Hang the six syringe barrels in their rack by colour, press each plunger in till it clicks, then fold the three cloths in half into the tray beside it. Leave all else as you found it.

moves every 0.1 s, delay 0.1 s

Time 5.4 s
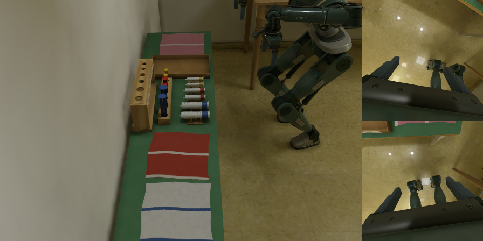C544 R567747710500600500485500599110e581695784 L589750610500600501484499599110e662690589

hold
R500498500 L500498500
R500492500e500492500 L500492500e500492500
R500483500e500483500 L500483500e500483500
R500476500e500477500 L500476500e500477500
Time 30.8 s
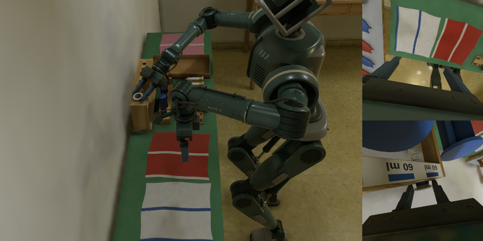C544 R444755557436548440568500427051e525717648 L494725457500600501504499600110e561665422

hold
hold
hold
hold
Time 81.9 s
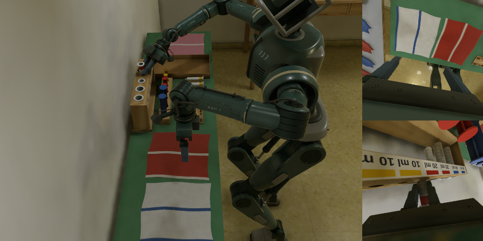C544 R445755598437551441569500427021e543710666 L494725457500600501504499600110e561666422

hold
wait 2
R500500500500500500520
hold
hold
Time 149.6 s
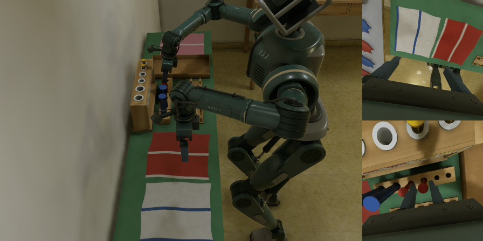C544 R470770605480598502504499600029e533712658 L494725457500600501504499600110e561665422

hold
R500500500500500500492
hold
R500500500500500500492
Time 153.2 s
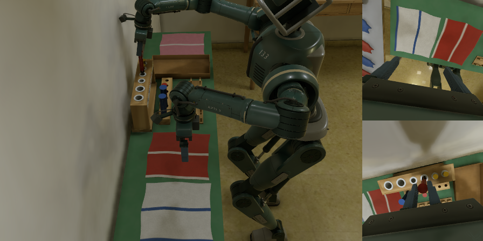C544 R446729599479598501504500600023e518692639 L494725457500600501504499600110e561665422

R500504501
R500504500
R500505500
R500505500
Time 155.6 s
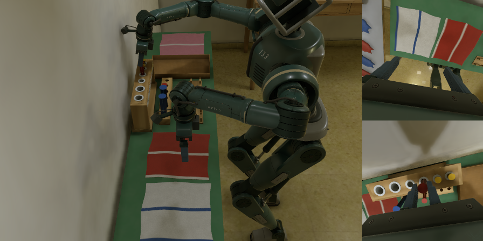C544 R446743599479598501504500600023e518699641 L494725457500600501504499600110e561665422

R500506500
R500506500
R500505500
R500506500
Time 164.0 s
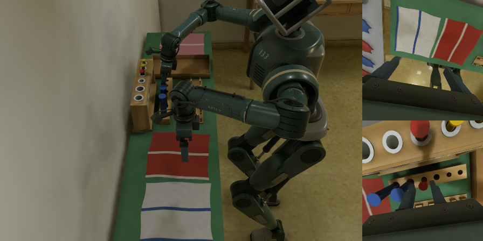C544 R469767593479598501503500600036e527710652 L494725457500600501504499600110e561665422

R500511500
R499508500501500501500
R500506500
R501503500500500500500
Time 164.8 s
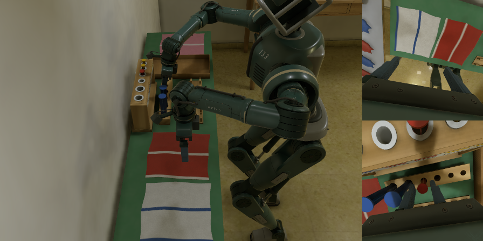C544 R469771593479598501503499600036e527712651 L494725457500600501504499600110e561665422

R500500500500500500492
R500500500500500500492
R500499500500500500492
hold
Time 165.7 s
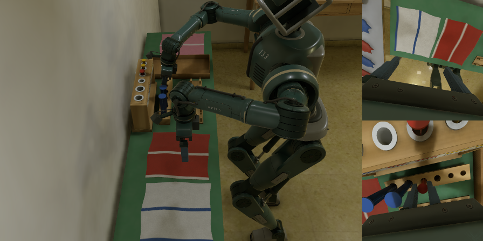C544 R469771593479598501503499600023e527712651 L494725457500600501504499600110e561665422

R501491500
R500485500
R500481500
R500476500
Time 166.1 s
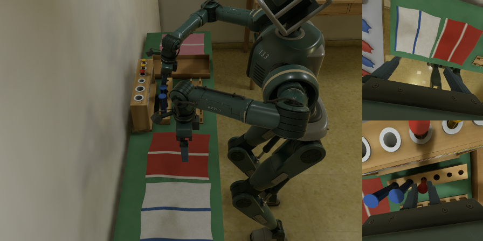C544 R469765593479598501503500600023e527710652 L494725457500600501504499600110e561665422

R500471500
R500466500
R500463500
R500462500
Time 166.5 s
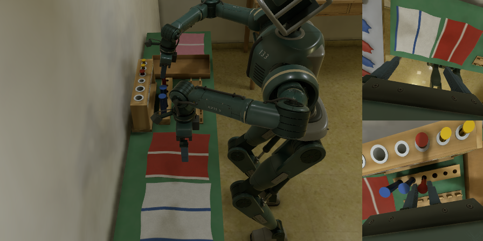C544 R469751593479598501503500600023e526704652 L494725457500600501504499600110e561665422

R499462500
R498462500
R496463499
R490464498
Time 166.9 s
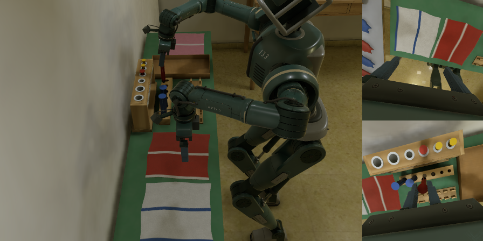C544 R468735593479598501503500600023e525697650 L494725457500600501504499600110e561665422

R483468496
R475476494
R468485493
R465493492
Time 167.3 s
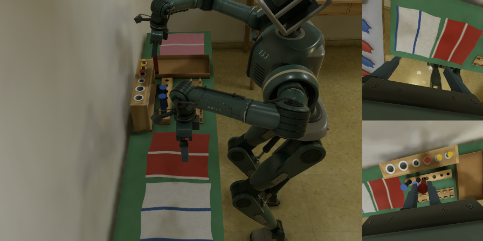C544 R459724590480598501503500600023e520692642 L494725457500600501504499600110e561665422

R465499492
R470504493
R478508495
R488510498
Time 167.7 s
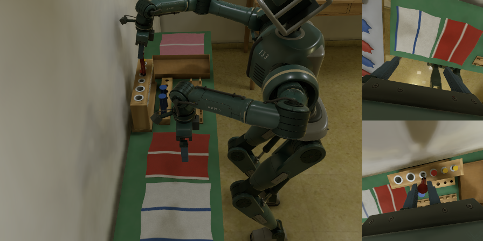C544 R447725587480598501503500600023e515691633 L494725457500600501504499600110e561665422

R494510499
hold
R500502500
hold
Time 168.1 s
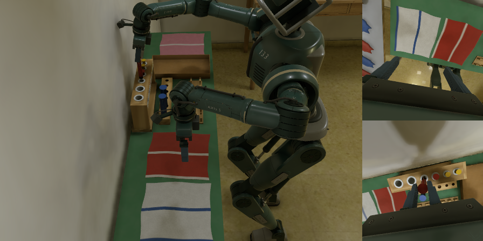C544 R445728587479598501503500600023e514692631 L494725457500600501504499600110e561665422

hold
R500501500
R500502500
R500504500
R500504500
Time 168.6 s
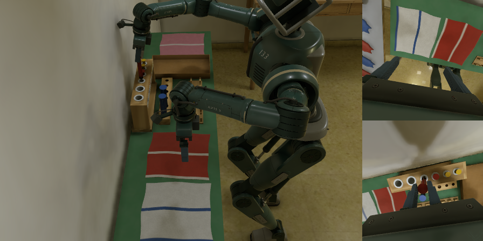C544 R445728587479598501503500600023e514692631 L494725457500600501504499600110e561665422

R500504500499500501500
R500504500
R500505500
R500506500
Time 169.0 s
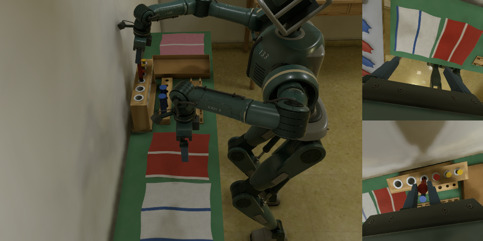C544 R445730587478598500503500600023e515693632 L494725457500600501504499600110e561665422

R500506501
R500505501
R500505500
R500505500
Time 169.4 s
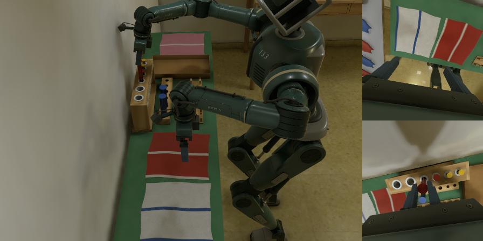C544 R445732587478598500503500600023e515695632 L494725457500600501504499600110e561665422

R500506500
R500506500
R500506500
R500506500
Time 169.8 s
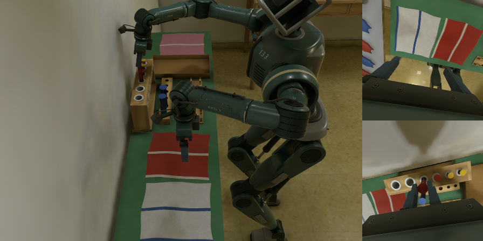C544 R445735587478598500503500600023e515696633 L494725457500600501504499600110e561665422

R501506500
R501505500
R500505500
R500505500
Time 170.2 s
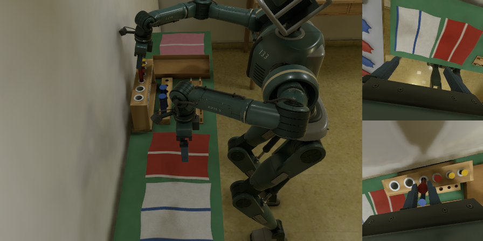C544 R445737587478598500503500600023e515697633 L494725457500600501504499600110e561665422

R500506500
R500506500
R500506499
R500506500
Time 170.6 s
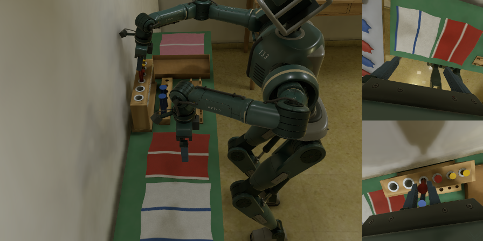C544 R445740587478598500503500600023e515698633 L494725457500600501504499600110e561665422

R500506500
R500505500
R500505500
R500505500
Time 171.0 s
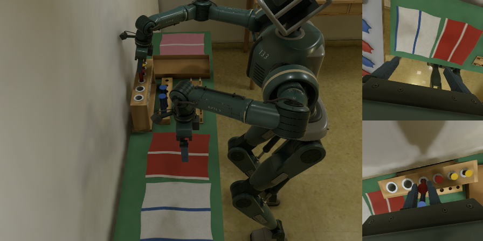C544 R445742587478598500503500600023e515699634 L494725457500600501504499600110e561665422

R500506500
R500506500
R500506500
R500505500
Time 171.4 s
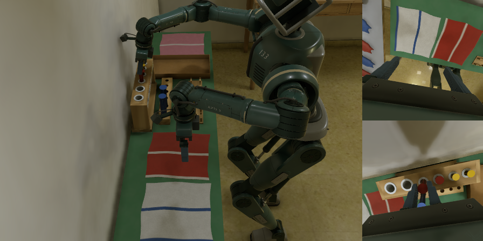C544 R445744587478598500503500600023e515700634 L494725457500600501504499600110e561665422

R500505500
R500506500
R500506500
R500505500
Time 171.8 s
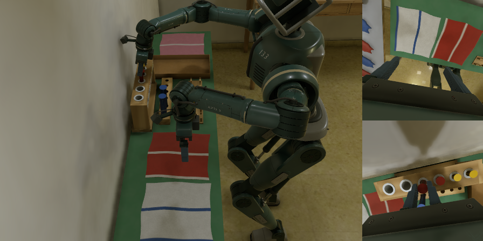C544 R445747587478598500503500600023e515701634 L494725457500600501504499600110e561665422

R500505500
R500506500
R500506500
R500506500
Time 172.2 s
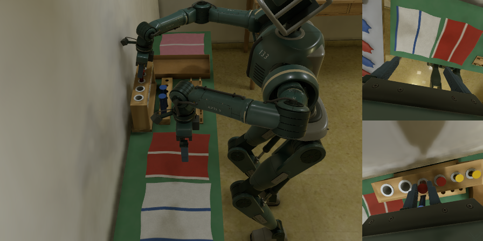C544 R445749587478598500503500600023e515703634 L494725457500600501504499600110e561665422

R500506500
R500506500
R500505500
R500505500
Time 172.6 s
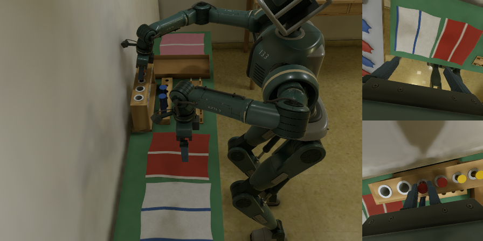C544 R445752587478598500503500600023e515704634 L494725457500600501504499600110e561665422

R500505500
R500506500
R500506500
R500506500
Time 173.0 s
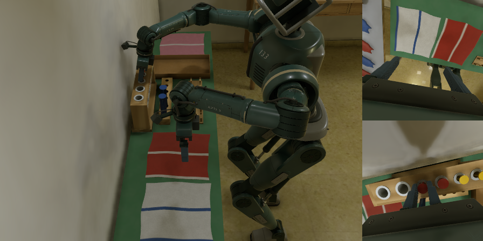C544 R445754587478598500503500600023e515705634 L494725457500600501504499600110e561665422

R500506500
R500500500
hold
hold
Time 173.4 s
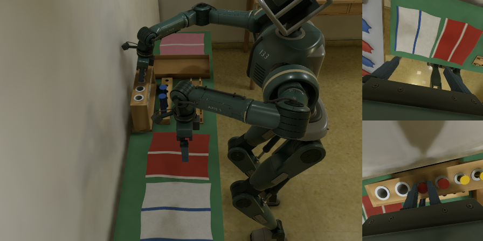C544 R445754587478598500503500600023e515705634 L494725457500600501504499600110e561665422

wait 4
R500502500
hold
R500503500
R500504500
R500505500
R500506500
R500507500500500499500
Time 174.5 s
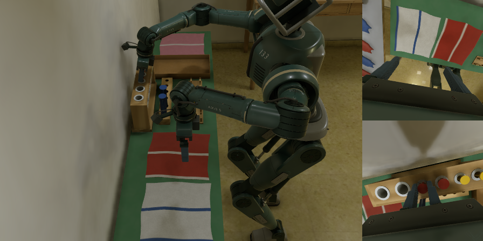C544 R445754587478598500503500600023e515705634 L494725457500600501504499600110e561665422

R500508500
R500509500
R500509500
R500510500
R500511500
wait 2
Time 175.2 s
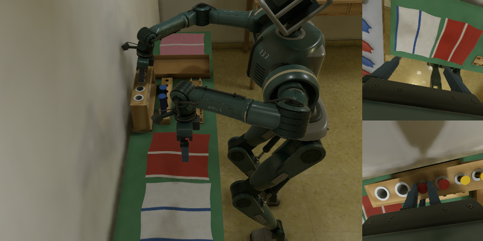C544 R445755587478598501503500600023e515705634 L495725457500600501504499600110e561665422

R500509501
R500506501
R500503501
R501501501
R501499501
R500497500
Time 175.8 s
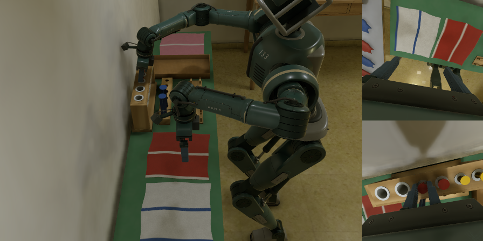C544 R445755587478598500503500600023e515705634 L494725457500600501504499600110e561665422

R500497500
hold
hold
R500500500500500500513
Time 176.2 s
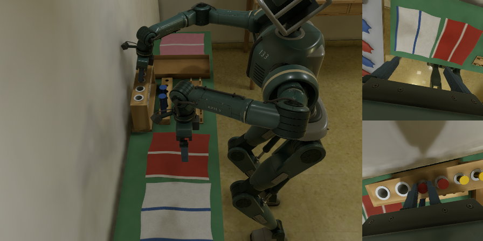C544 R445754587479598500503500600023e515705634 L494725457500600501504499600110e561665422

hold
hold
hold
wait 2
R502495500
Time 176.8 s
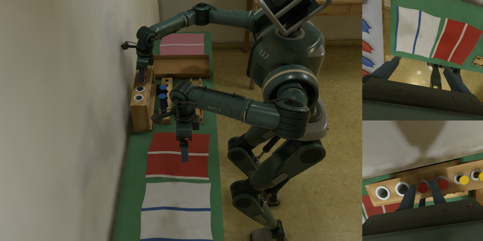C544 R445754587479598500503500600036e515705634 L494725457500600501504499600110e561665422

R505491499
R511486498
R517486495500500500505
R525490491
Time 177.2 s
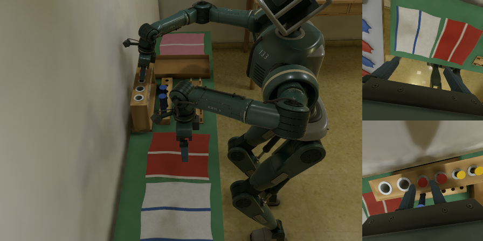C544 R448749586479598500503500600036e516703635 L494725457500600501504499600110e561665422

R532497487500500499509
R536502486
R535506487
R527513489
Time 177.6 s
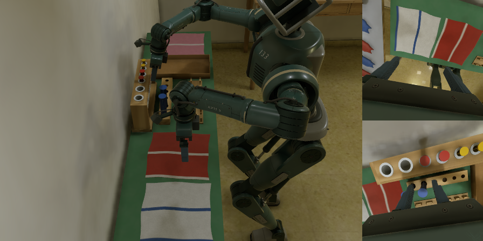C544 R464749581479598500503500600045e519703641 L494725457500600501504499600110e561665422

R518518493
R509517496
R504513498
R501507499
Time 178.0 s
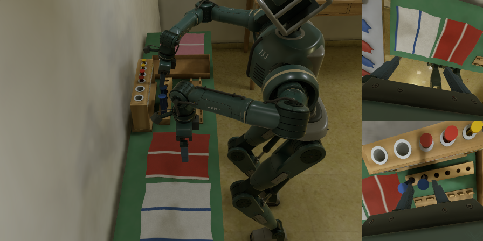C544 R469755579479598500503500600045e520705642 L494725457500600501504499600110e561665422

hold
R500500500
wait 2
R500504500
R500508500
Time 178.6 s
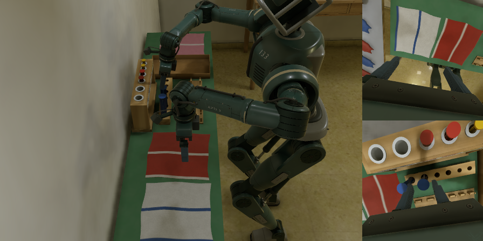C544 R469756578479598500503500600045e520706642 L494725457500600501504499600110e561665422

R500513500
R500515500501500500500
R500513500
R500508500
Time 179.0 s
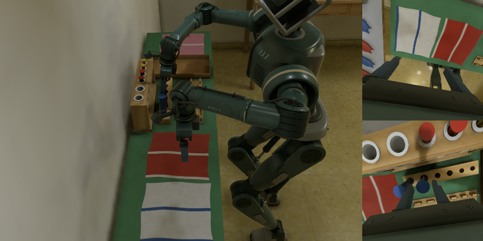C544 R469762579479598501503499600045e520709642 L494725457500600501504499600110e561665422

hold
hold
R500500500500500500492
hold
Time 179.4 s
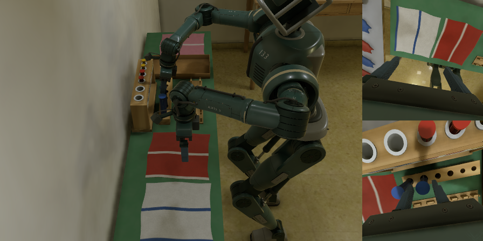C544 R469763579479598501503499600043e520709642 L494725457500600501504499600110e561665422

R500500500500500500492
hold
R500500500500500500492
hold
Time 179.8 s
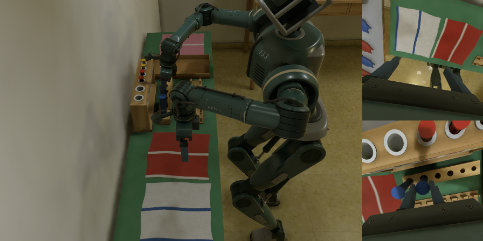C544 R469763579479598501503499600032e520709642 L494725457500600501504499600110e561665422

R500500500500500500492
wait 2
R500496500
R500492500
R500486500
R500481500
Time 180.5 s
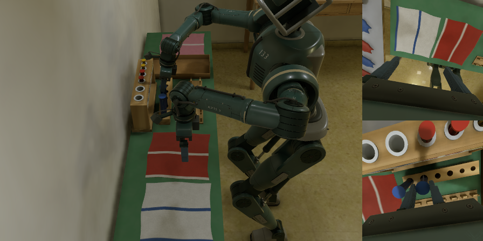C544 R469761579479598501503499600032e520708642 L494725457500600501504499600110e561665422

R500475500
R500470500
R500465500
R500463500
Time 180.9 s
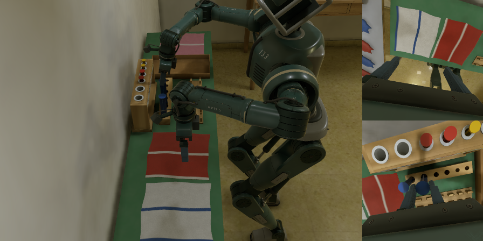C544 R469751579479598501503499600032e519704642 L494725457500600501504499600110e561665422

R500462500
R499462500
R498462500
R495462499
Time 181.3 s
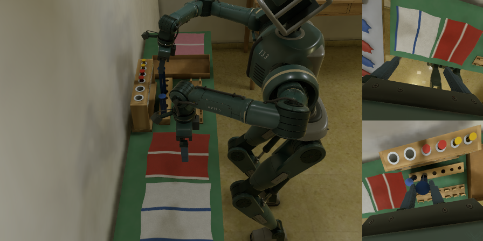C544 R469733579479598501503500600032e519695640 L494725457500600501504499600110e561665422

R489464498
R482468496
R474477494
R467486493
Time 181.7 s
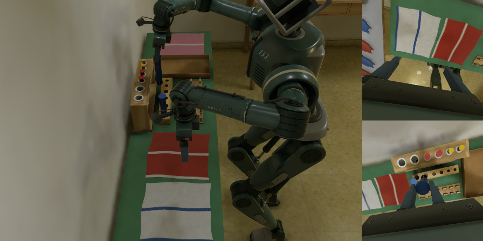C544 R463719577480598501503500600032e516688633 L494725457500600501504499600110e561665422

R464494493499500501500
R465499493
R470504494
R477508495
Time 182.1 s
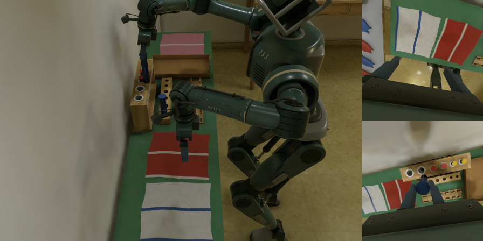C544 R451716574480598500503501600032e513686624 L494725457500600501504499600110e561665422

R487510497
R495510499
R498506501
hold
